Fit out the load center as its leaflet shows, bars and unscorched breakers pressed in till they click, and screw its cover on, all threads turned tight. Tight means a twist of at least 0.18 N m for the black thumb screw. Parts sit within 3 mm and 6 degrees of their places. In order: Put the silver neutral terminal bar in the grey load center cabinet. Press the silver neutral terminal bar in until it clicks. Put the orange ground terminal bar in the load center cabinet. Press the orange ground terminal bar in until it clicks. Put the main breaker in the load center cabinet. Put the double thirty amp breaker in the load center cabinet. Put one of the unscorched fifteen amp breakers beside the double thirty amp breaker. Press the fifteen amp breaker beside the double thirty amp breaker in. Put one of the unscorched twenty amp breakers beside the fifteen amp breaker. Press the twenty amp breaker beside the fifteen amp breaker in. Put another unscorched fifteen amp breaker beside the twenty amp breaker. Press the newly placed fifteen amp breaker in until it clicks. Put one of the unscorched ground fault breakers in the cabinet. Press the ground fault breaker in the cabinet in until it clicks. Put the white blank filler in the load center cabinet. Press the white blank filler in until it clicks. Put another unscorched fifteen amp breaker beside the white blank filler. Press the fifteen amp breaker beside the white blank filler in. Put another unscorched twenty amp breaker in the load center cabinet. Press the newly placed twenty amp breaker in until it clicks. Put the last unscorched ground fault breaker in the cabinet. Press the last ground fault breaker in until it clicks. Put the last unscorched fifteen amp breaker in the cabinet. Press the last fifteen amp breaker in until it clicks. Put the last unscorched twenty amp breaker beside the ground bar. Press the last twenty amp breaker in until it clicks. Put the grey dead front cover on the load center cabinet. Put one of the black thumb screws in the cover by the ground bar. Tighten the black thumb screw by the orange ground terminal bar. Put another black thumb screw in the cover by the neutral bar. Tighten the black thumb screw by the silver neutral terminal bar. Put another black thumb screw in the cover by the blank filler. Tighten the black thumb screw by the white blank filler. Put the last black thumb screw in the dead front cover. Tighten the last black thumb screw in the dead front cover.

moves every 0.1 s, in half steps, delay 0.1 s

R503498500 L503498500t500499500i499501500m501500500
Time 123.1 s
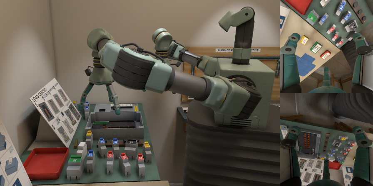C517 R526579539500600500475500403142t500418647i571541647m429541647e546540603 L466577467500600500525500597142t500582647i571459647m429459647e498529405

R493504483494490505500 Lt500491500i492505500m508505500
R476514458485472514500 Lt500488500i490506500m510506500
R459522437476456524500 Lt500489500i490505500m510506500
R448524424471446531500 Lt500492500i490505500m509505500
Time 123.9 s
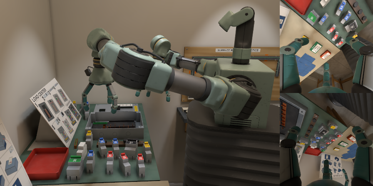C517 R513584520482594473520476405142t500418647i571541647m429541647e540551600 L466577467500600500525500597104t500563647i551471647m450471647e498529405

R448490404460442557500 Lt500492500i490506500m510506500
R449480405458444563500 Lt500491500i490506500m510506500
R454466409457450568500 Lt500491500i490506500m510506500
R458454414455454574500 Lt500492500i489506500m511506500
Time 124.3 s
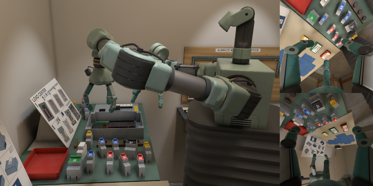C517 R503582503467576444559470425142t500418647i571541647m429541647e538565597 L466577467500600500525500597079t500553647i539478647m462478647e498529405

R463442425456460579500 Lt500491500i489506500m511506500
R467434440456468584500 Lt500488500i489506500m511507500
R471426458457476589500 Lt500488500i489506500m511507500
R477418474456486594500 Lt500487500i495503500m505503500
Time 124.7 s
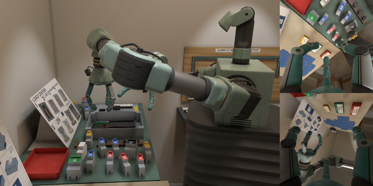C517 R495570489455535418586491449142t500418647i571541647m429541647e540587593 L466577467500600500525500597046t500538647i524486647m476486647e498529405

R482414497456498597500 Lt500487499i495503499m506503499
R487414518458508598500e548606477 Lt500487499i496502499
R496418541461520597500e556606476 Lt500495498i491505497m509505497
R502424560465532598500 Lt500486493i477513488m522513488
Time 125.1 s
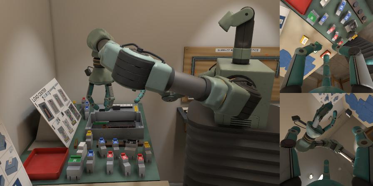C517 R492556489448493415583523448142t500418647i571541647m429541647e545600590 L466577467500600500525500597029t500524646i519489646m481489646e498529405

R512432580468544595500e572626443 Lt500498500i497502499m503502499
R522444597472554592500e580632422 Lt500489497i491505495m509506495
R533458609475564588500e589630411 Lt500505504i511493506m489493506
R542472620478574583500e595612418 Lt500504503
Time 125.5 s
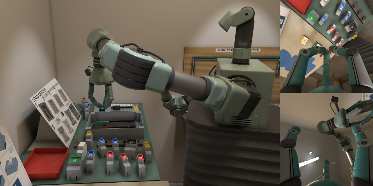C517 R494544503446449433546549426142t500418647i571541647m429541647e556620583 L466577467500600500525500597005t500515643i507496641m493496641e498529405

R553486626480584577500
R567500628484590572500
R578514621490594566500 Lm498499500
R591524613495598560500e602548469
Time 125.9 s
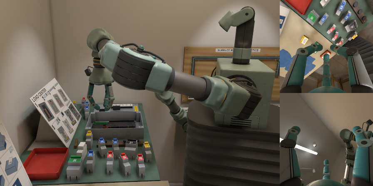C517 R504542527452418468476547415142t500418647i571541647m429541647e577639569 L467577467500600500525500597025t500521647i518490647m482490647e498529405

R601532600499600553500e602538477
R609536589500602549500e601532475
R613540572503600544500e600524483
R618544559507600539500e599520477
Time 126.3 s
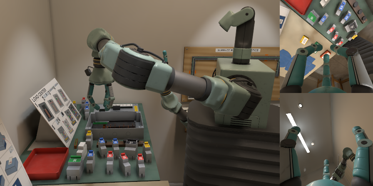C517 R519546542465407490427534441142t500418647i571541647m429541647e591644566 L467577467500600500525500597026t500521647i518490647m482490646e498529405

R618546541512598535500e599512489
R617546529514596532500e596506485
R612544515516590529500e592498494
R608542503518586527500e588494493
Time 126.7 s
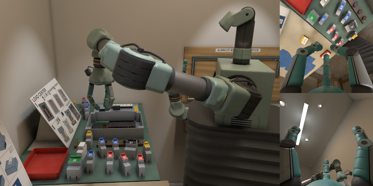C517 R539554550481402498402519494142t500418647i571541647m429541647e608646564 L467577467500600500525500597026t500521647i518490647m482490646e498529405

R602540491520582524500e585494487
R595538484521578522500e581488493
R588536476521572519500e574484499
R581534472522566518500
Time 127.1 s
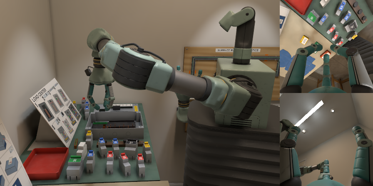C517 R558562548493401492411502546142t500418647i571541647m429541647e628644562 L467577467500600500525500597026t500521647i518490647m482490646e498529405

R561526477517550514500
R536514484
R515504493
hold
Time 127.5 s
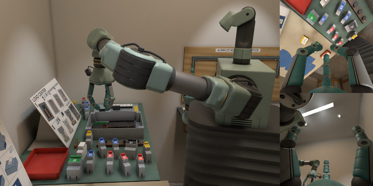C517 R566566544497401486423493564142t500418647i571541647m429541647e635642561 L467577467500600500525500597026t500521647i518490647m482490646e498529405

R502498501502500501500
hold
R503498500
hold
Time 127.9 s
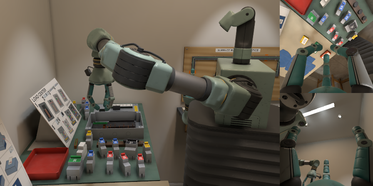C517 R566566544497401485424492564142t500418647i571541647m429541647e635642561 L466577467500600500525500597026t500521647i518490647m482490646e498529405

hold
R503498500 L504496498
R504496501 L506494499
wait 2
R503498500
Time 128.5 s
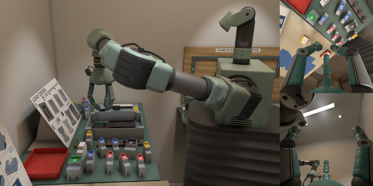C517 R566566544497401485424492564142t500418647i571541647m429541647e635642561 L467577467500600500525500597026t500521647i518490647m482490646e498529405

hold
hold
B501499499
B504494490
B509484475
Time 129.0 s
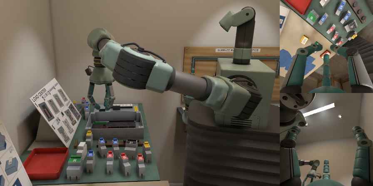C517 R566565544497401485424492564142t500418647i571541647m429541647e635642561 L467577467500600500525500597026t500521647i518490647m482490646e498529405

B515473459
B520464446
B523458437
B525455432
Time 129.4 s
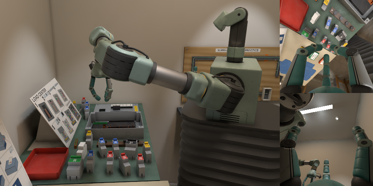C517 R571566563495401485433492574142t500418647i571541647m429541647e641642569 L462577499500600500538500593026t500521647i518490647m482490646e487529430

B524454431
R507496490 B523457435
B520463444
B516472456
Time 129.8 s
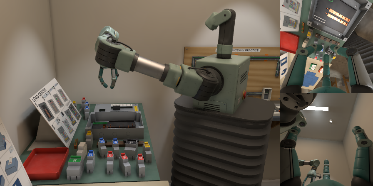C517 R584566589492401487449492586142t500418647i571541647m429541647e653642581 L465577549500600500555500583026t500521647i518490647m482490646e474529474

R499496492500500500500 B510482471
R498496489 B505492486
B507496489
B516495479
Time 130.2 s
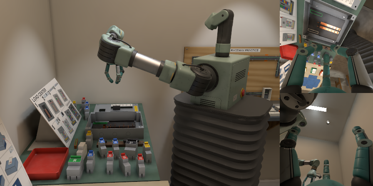C517 R590565597491401487456492590142t500418647i571541647m429541647e660642585 L468576566500600500562500579026t500521647i518490647m482490646e471529497

B528490463
B538486449
B545482439
B549479433
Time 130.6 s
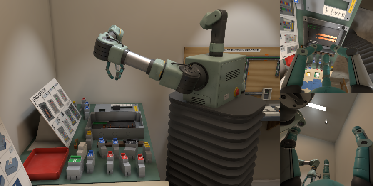C517 R591565609490401489467492594142t500418647i571541647m429541647e659642588 L466577592500600500571500571026t500521647i518490647m482490646e463529519

B550479432
B547481435
B542483442
B534486453
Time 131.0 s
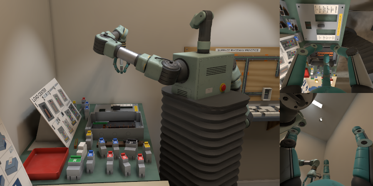C517 R598566632488401491488493599142t500418647i571541647m429541647e661642596 L473577643500600499584500554026t500521647i518490647m482490646e453529575

B524490466
B513495482
hold
hold
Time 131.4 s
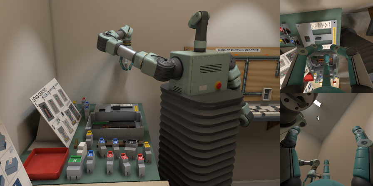C517 R602566638487401492494493600142t500418647i571541647m429541647e662642598 L478577658500600499588501548026t500521647i518490647m482490646e453529591

hold
hold
hold
hold
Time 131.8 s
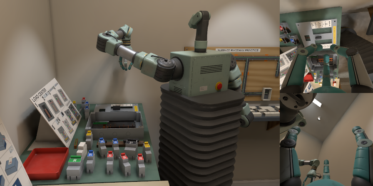C517 R602566636487401492494492600142t500418647i571541647m429541647e662642598 L477577655500600500587500548026t500521647i518490647m482490646e453529591

hold
hold
hold
hold
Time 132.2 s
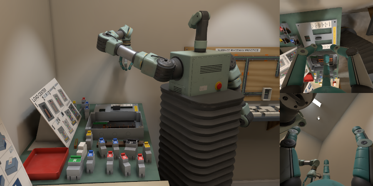C517 R602566637487401492494492600142t500418647i571541647m429541647e662642598 L477577656500600500587500549026t500521647i518490647m482490646e453529591

hold
hold
L488508496500498500500t500505500i504498500m496498500
L473518490500496500500t500507500i506497500m494497500
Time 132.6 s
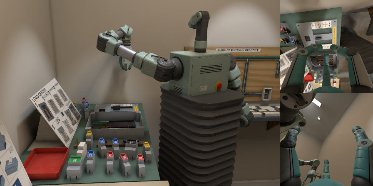C517 R602566637487401492494493600142t500418647i571541647m429541647e662642598 L477577656500600500587500549026t500521647i518489647m482489646e453529591

L444538482500486500500m495497500
L420554478500472500500
L396572473500454500500
L380582472502440501500
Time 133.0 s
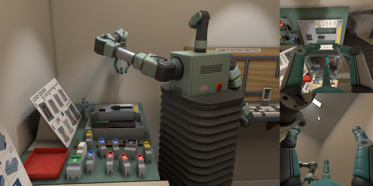C517 R602566637487401492494493600142t500418647i571541647m429541647e662642598 L467584654500600500582500557039t500528647i523487647m476486646e450533587

L374588470500430500500
L371590468500428500500
L373590469500428500500
L374590467500428503500
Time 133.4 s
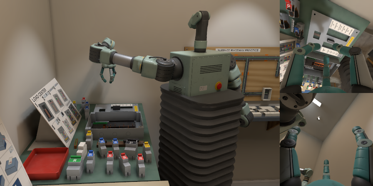C517 R602566637487401492494493600142t500418647i571541647m429541647e662642598 L446599649501600500553500585039t500528647i524486647m476486646e445543580

L374590467500426503500
L375590468500428503500
L385586473500438503500
L400580476500452503500
